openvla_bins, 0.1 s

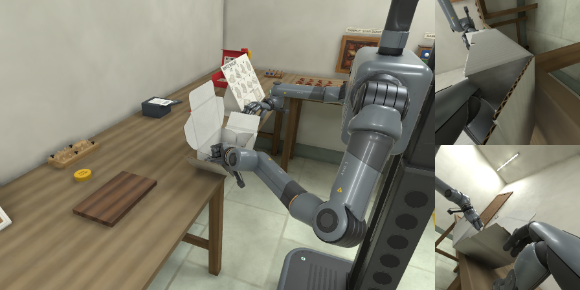R 163 -113 1382, -55 82 -17, -45 -46 -77, 50, tips 17 13 123, 27 80 124, 6 80 125, -16 80 121. L -37 52 1100, -84 19 51, -39 45 -81, 0, tips 15 -35 107, 24 -50 109, 6 -45 64, -14 -43 57. Base. Camera 1395, 2 -88 -47

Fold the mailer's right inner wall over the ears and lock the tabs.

127 128 127 128 128 128 134 128 128 128 128 128 128 128 128 128 128 128 128 128 128 128 128 128 128 0 128 128 128 128 128 128 128 128 128 128 128 128 128 128 128
